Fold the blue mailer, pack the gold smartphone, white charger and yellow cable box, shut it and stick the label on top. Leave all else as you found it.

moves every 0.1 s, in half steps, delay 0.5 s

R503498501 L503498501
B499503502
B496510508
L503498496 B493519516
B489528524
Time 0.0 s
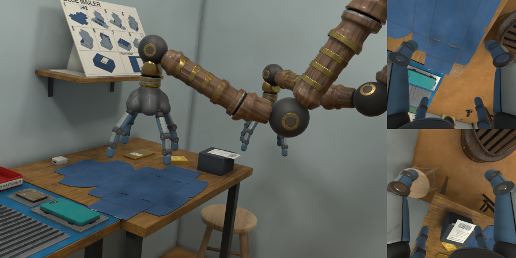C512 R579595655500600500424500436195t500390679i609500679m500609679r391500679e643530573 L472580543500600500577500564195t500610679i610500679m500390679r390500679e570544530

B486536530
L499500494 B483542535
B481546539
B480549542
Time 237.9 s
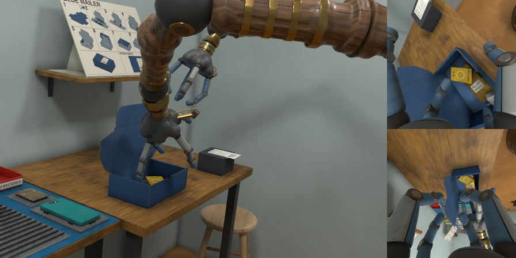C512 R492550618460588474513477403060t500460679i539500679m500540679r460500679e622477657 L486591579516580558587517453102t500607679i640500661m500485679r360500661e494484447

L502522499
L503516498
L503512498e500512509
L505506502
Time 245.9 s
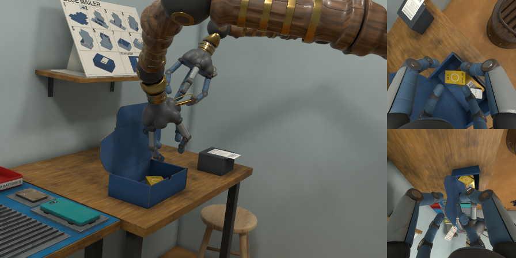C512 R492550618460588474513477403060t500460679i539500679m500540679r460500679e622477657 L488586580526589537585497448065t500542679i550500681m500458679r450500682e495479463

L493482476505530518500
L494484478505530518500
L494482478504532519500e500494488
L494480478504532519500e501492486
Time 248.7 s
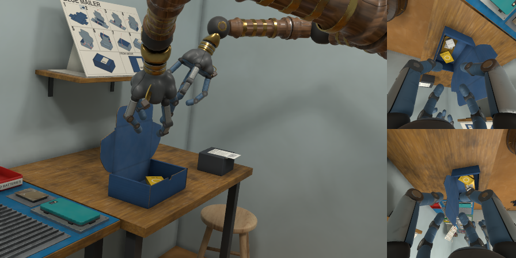C512 R492550618460588474513477403060t500460679i539500679m500540679r460500679e622477657 L474561547498589545422527443065t500542679i543500679m500458679r458500679e501468419

L431468479e494514510
L455476486501500502500e493510513
L480488493
L496494498
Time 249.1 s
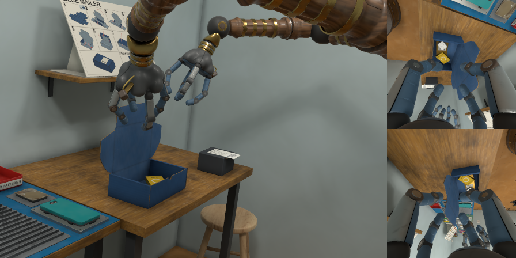C512 R492549618460588474513478403060t500460679i539500679m500540679r460500679e622477657 L464556541498588547413522455065t500542679i543500679m500458679r458500679e502470413

hold
hold
hold
hold
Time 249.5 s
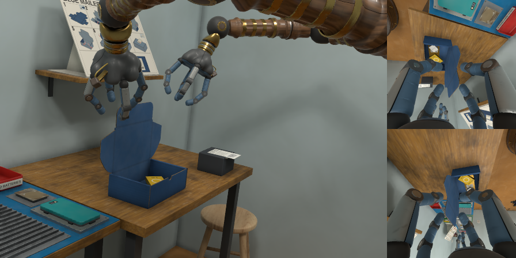C512 R491550618460588474513478403060t500460679i539500679m500540679r460500679e622477657 L450550537498588548413522456065t500542679i543500679m500458679r458500679e502472413

hold
L505498502
hold
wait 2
R487508493 L498508517t500498499i497500499m500502499r502500499
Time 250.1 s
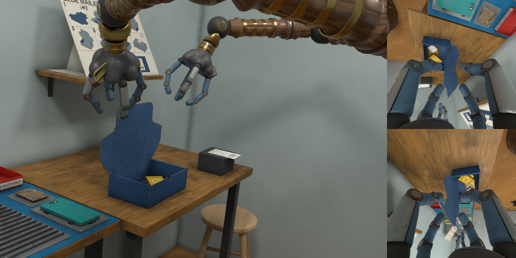C512 R491550618460588474513478403060t500460679i539500679m500540679r460500679e622477657 L449550537498588548413522455065t500542679i543500679m500458679r458500679e502472413

R470520487 L492520534t500493498i490500497m500509497r509500497
R457536481500502500500 L489536550499500498500t500498499i497500499m500502499r502500499
R450548477 L490546556t500494498i491500497m500509497r509500497e477530568
R458554475 L495554549t500502501i503500502m500497502r497500502e483532555
R469556478 L500556537e488536544
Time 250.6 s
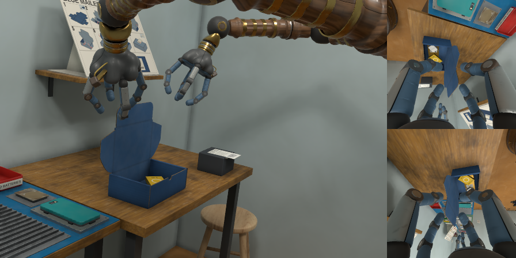C512 R492550618460588474513478403060t500460679i539500679m500540679r460500679e622477657 L450550537498588548413522455065t500542679i543500679m500458679r458500679e502472413

R478556481e462538478 L503558530i505500502e488542544
R479556482e464536477 L504556532e490540543
R477556483e462536473 L502554531501498502500
R478554485500504500500 L501552530500494500500
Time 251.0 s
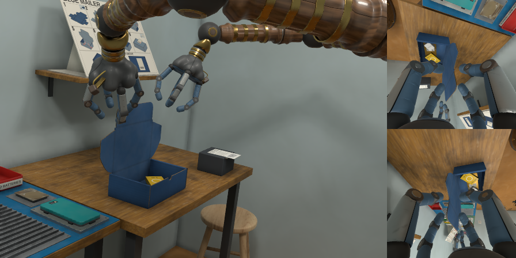C512 R482557614461588474512477403060t500460679i539500679m500540679r460500679e613482653 L447557547499588547413523456055t500538678i537500677m500463677r463500677e498477423

R484536488495512498500 L500534521500486496500
R494518494491522496500 L501518511501480490500
R499498498489528493500 L501498506501474486500
R502492499486530492500 L503492501500468484500
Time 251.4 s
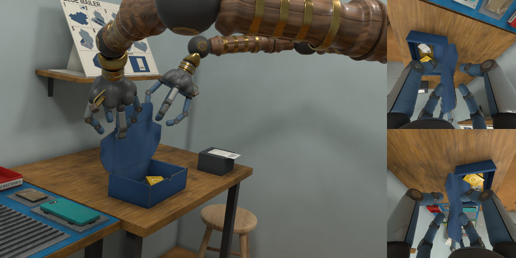C512 R476570610460588474512477403060t500460679i539500679m500540679r460500679e605489648 L447570555499588547413523456059t500540679i539500679m500461679r461500679e496485431

R503492501486532492500e490498494 L503492498500468484500
R505494502486532492500e491492496 L503494498500468484500e496494509
R508492498485532490500 L505492497500468484500
R510492497485532490500 L510490497502468483500
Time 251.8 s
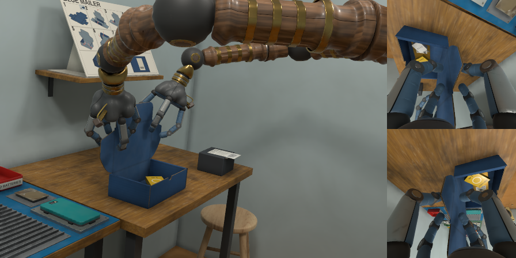C512 R471579608460588474503473404060t500460679i539500679m500540679r460500679e601495645 L446579560498588547419527448059t500540679i540500679m500461679r460500679e495489437

R512496493486532492500e494506497 L516494496502468483500m497500500e500492504
R512492489486532492500e497494499 L517494497500468484500e498494508
R513492483484532493500m496500499e495490496 L522494502500468484500m495500500e500490509
R511494475486530492500m495500499 L527496508502470483500m494499500e499484514
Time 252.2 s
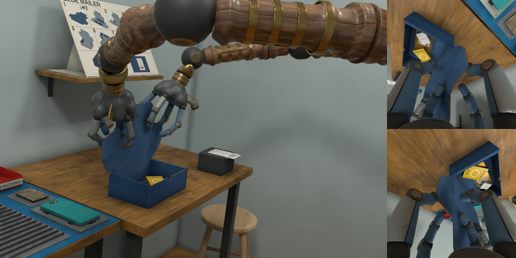C512 R471578607460588475478464409060t500460679i539500679m500540679r460500679e601493645 L446578560498588547438536430060t500540679i540500679m501460679r460500679e495487437

R504494466489526493500t500502499m494501500 L531494519501474486500m493498500e498486522
R497496458490520494500 L534496527500480488500t500498500m493497501
R494498464494512497500t500504498m496503501 L526498526501488493500t500497499
R492498474496506500500t500504498m498503501 L519498521501494497500t500496499m496496501
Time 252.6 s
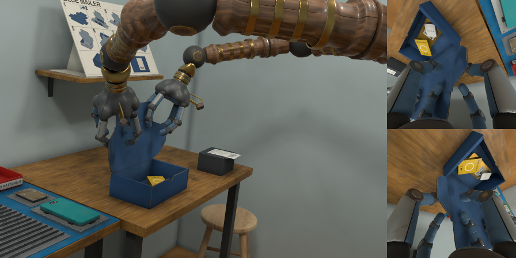C512 R473577606460588475454457422060t500460679i539500679m503539679r460500679e601490646 L448577559498588547461543418060t500540679i540500679m504461679r460500679e495484436

R496498484t500504498 L512498514m498496501
Rt500504499m500503501 Lt500496499
R502498496500500500500t500503499i496500499m501498500r503500499 L505498504t500496499m500497501
Rt500505498i492500497m502493497r507500497 Lt500496499m501498501
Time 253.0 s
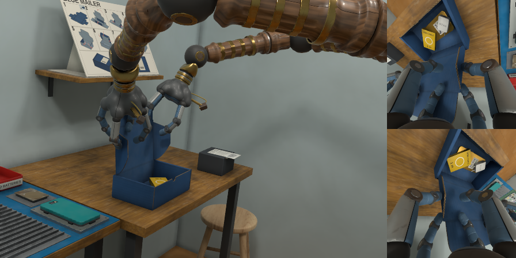C512 R474576600460588475438454437061t500458680i539500679m499538678r460500679e600487644 L454577562498588547483546413060t500542679i540500679m499462678r460500679e495479438

Lt500495499m501498501
Rt500501500i504500501m501502501r498500501
Rr495500503 Lm501499500
Rt500501501r494500503
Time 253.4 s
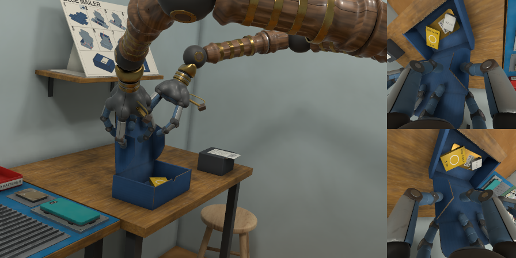C512 R473577597460588475436453439061t500459679i539500679m498539679r460500679e599487643 L456577565498588547486546412062t500541679i540500679m497460679r460500679e495478440

R503496498500498500500r498500501 L503496501t500496498m501501500
R507496505499494498500 L501496493498506497500
R512492514497488495500 L497492483497512495500
R521478529500482496500t500503499 L489478469496518498500e499518494
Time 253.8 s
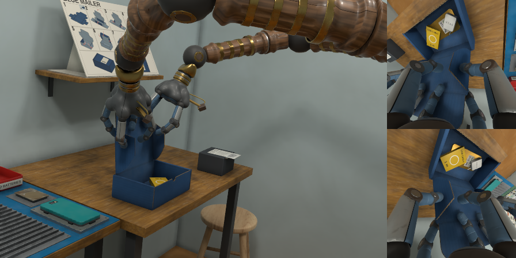C512 R473577597460588475435454439055t500460678i533500677m500534676r464500677e599487643 L456577565498588547486546412061t500540679i540500679m498459679r460500679e495478440

R530460541503476498500 L483458457497524502500t500499499e501502486
R534440543505478502500t500503499 L483434450498522504500e504490475
R534434540506480503500t500500499 L485420449500516504500t500502501e507476468
R536454523508480507500t500499500 L489412451500510504500t500503501e508468470
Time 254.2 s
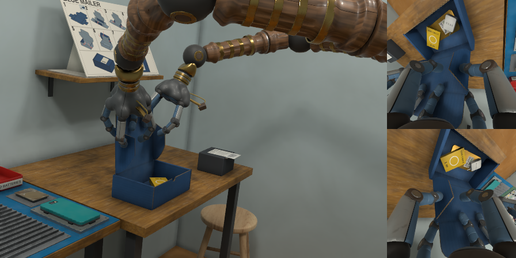C512 R473576597461588474436454438061t500459680i540500679m500539679r460500679e599487643 L456577564499589546485546412060t500539679i540500679m499459679r460500679e495479440

R538484506511478507500 L493414458498508505500e510464476
R540512493514474508500 L496434477497514506500e504470500
R542528485515472510500 L499456498493520508500e497482527
R543536483516472512500 L505474520488524511500
